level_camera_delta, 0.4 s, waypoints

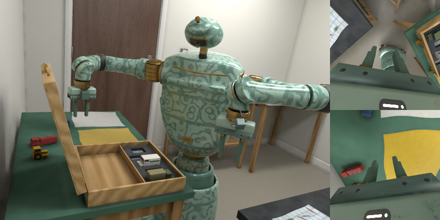R -335 361 1087, -2 100 1, 81 1 59, 39. L 244 326 734, 0 100 -1, -92 0 40, 44. Base. Camera 464, 3 26 96, 99 -12 0

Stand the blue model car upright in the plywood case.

R400524593496541497500 L500500500500500500500 B500500500
